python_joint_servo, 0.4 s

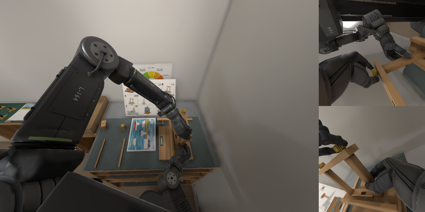R joints -17 0 -45 107 100 64 -13, 405 -22 154, 91 33 -24, 28 -94 -20, 15, tips 12 25 104, 17 52 106, 4 53 105, -10 53 102, -23 48 92. L joints 111 16 -144 98 20 45 -10, 415 -38 259, 19 -73 -66, 97 26 -1, 9, tips 13 -25 104, 13 -56 105, 6 -36 55, -9 -34 50, -18 -33 45. Torso joints 851. Base. Head 17 46. Camera 130 23 722, 66 20 -72, 29 -96 0
right.servo_j([-0.299, -0.002, -0.777, 1.860, 1.753, 1.117, -0.231])
right.gripper.move(0.015)
right.move_thumb(0.012, 0.025, 0.104)
right.move_index(0.017, 0.052, 0.106)
right.move_middle(0.004, 0.053, 0.105)
right.move_ring(-0.010, 0.053, 0.102)
right.move_little(-0.023, 0.048, 0.092)
left.servo_j([1.930, 0.271, -2.512, 1.712, 0.354, 0.794, -0.175])
left.gripper.move(0.009)
left.move_thumb(0.013, -0.025, 0.104)
left.move_index(0.013, -0.056, 0.105)
left.move_middle(0.006, -0.036, 0.055)
left.move_ring(-0.009, -0.034, 0.050)
left.move_little(-0.018, -0.033, 0.045)
torso.move(0.851)
base.move(0.000, 0.000, 0.000)
head.move(0.290, 0.807)

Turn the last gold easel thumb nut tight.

right.servo_j([-0.298, -0.002, -0.777, 1.859, 1.754, 1.116, -0.230])
right.gripper.move(0.000)
right.move_thumb(0.014, 0.045, 0.097)
right.move_index(0.017, 0.037, 0.100)
right.move_middle(0.004, 0.046, 0.103)
right.move_ring(-0.010, 0.050, 0.102)
left.servo_j([1.864, 0.245, -2.463, 1.569, 0.210, 0.992, -0.115])
left.gripper.move(0.000)
left.move_thumb(0.017, -0.063, 0.082)
left.move_index(0.021, -0.017, 0.081)
left.move_middle(0.006, -0.037, 0.053)
left.move_ring(-0.008, -0.035, 0.047)
left.move_little(-0.018, -0.034, 0.043)
